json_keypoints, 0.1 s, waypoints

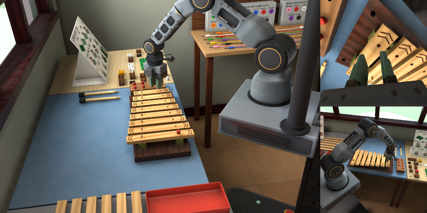R 576 -47 109, 0 1 -100, -99 11 0, 26. Base. Camera -151 1102 805, 45 -73 -52, -86 -50 -5
{"arm": {"points": [575.5, -47.6, 228.6, 598.7, -49.5, 108.6, 552.8, -44.5, 108.6]}, "base": [0.0, 0.0, 0.000]}

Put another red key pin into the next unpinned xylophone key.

{"arm": {"points": [644.0, -115.5, 212.7, 666.0, -118.7, 92.5, 620.0, -114.1, 92.9]}, "base": [-0.8, 0.0, 0.000]}
